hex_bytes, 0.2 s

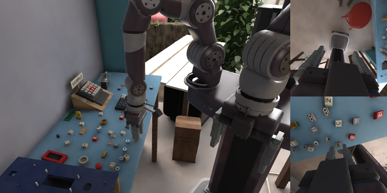R -35 548 597, 0 100 0, 32 0 95, 28. L 199 336 305, 0 100 0, -72 0 69, 94. Base. Camera 585, -1 53 85, 100 1 0

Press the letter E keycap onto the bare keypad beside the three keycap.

800800800800800800B4E800800800800800800000800800800
